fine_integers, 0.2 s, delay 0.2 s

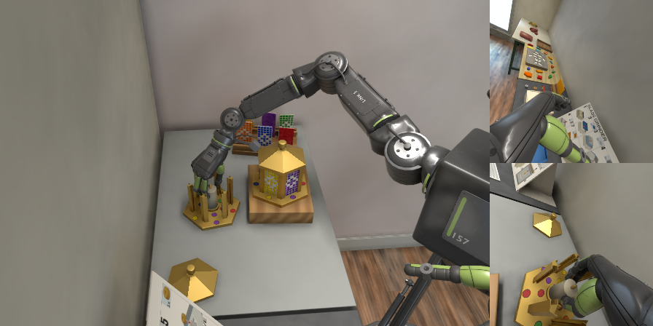R 243 -674 84, 1 -5 -100, 100 3 1, 28, tips 15 24 124, 24 67 126, 6 67 125, -10 43 56, -22 42 51. L 458 1 477, 60 -70 -38, -71 -69 16, 96, tips 15 12 123, 21 -106 124, 4 -106 125, -13 -107 122, -28 -104 102. Base. Camera 832 53 985, -54 -54 -65, -71 71 0
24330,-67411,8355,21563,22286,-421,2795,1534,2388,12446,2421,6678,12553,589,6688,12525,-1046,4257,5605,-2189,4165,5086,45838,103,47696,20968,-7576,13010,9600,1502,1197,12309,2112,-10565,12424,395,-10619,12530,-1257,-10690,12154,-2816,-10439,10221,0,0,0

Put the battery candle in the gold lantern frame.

24329,-67396,7786,21557,22290,-424,1376,1532,2592,12445,2421,6579,12553,589,6589,12525,-1067,4282,5573,-2116,4085,5135,45840,114,47681,20968,-7570,13000,9600,1502,1196,12309,2112,-10563,12425,395,-10617,12530,-1257,-10691,12154,-2816,-10438,10222,2,1,1
